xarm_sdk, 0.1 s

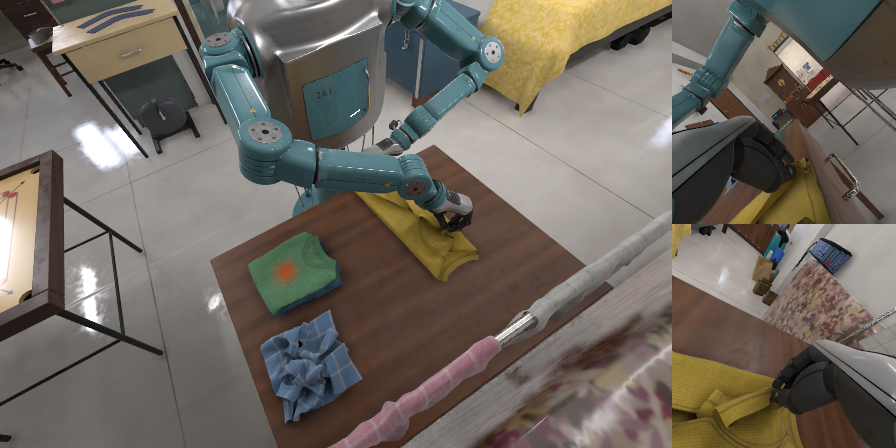R 582 37 783, 0 0 -100, 52 86 0, 0, tips 16 42 123, 22 56 125, 4 53 124. L 304 -29 755, 1 -52 -85, -1 85 -52, 0, tips 16 -43 122, 20 -57 124, 4 -55 123. Base. Camera 859 -356 1430, -55 21 -81, 51 85 -12
right.set_servo_cartesian([582.1, 36.6, 782.9, 180.0, 0.0, 148.8])
right.set_gripper_position(0)
right.move_thumb(16.2, 41.7, 123.4)
right.move_index(21.7, 55.8, 125.4)
right.move_middle(4.4, 52.9, 124.3)
left.set_servo_cartesian([303.8, -28.8, 754.8, -148.6, 0.0, -179.1])
left.set_gripper_position(0)
left.move_thumb(15.8, -42.7, 121.9)
left.move_index(20.3, -56.8, 124.4)
left.move_middle(3.8, -54.6, 123.2)
base.move(0.0, 0.0, 0.0)

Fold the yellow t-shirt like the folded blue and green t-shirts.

right.set_servo_cartesian([582.1, 37.7, 769.4, 180.0, 0.0, 148.8])
right.move_thumb(16.4, 53.6, 119.1)
right.move_index(19.9, 45.9, 121.2)
right.move_middle(4.7, 50.8, 123.0)
left.set_servo_cartesian([303.7, -23.6, 749.9, -147.0, 0.1, -179.1])
left.move_thumb(16.2, -50.4, 118.9)
left.move_index(20.0, -48.7, 121.3)
left.move_middle(4.0, -54.1, 123.3)
base.move(0.1, 0.0, 0.0)
